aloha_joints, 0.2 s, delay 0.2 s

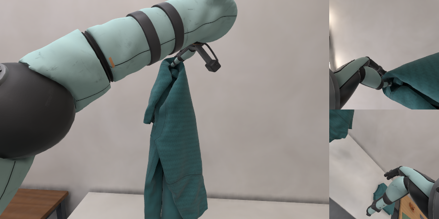R joints -50 100 94 101 142 -115 53, 305 -472 1385, 0 0 -100, 100 0 0, 81, tips 13 -10 103, 18 89 104, 3 90 105. L joints 138 22 -81 43 83 -93 40, 573 13 1610, 61 61 -51, -79 43 -43, 1, tips 13 -28 105, 18 -41 105, 3 -42 107. Torso joints 363. Base. Head 5 8. Camera 100 4 1552, 98 9 -17, 9 -100 -1
[2.404, 0.391, -1.416, 0.746, 1.455, -1.620, 0.699, 0.01, 0.013, -0.028, 0.105, 0.018, -0.041, 0.105, 0.003, -0.042, 0.107, -0.864, 1.738, 1.638, 1.765, 2.477, -2.000, 0.926, 1.00, 0.013, -0.010, 0.103, 0.018, 0.089, 0.104, 0.003, 0.090, 0.105, 0.363, 0.000, 0.000, 0.000, 0.088, 0.139]

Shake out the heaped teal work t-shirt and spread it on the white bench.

[2.405, 0.393, -1.418, 0.754, 1.449, -1.618, 0.704, 0.00, 0.016, -0.062, 0.089, 0.015, -0.020, 0.093, 0.004, -0.029, 0.099, -0.864, 1.737, 1.638, 1.764, 2.477, -1.999, 0.924, 1.00, 0.013, -0.010, 0.103, 0.018, 0.089, 0.104, 0.003, 0.090, 0.105, 0.363, 0.000, 0.000, 0.000, 0.088, 0.140]
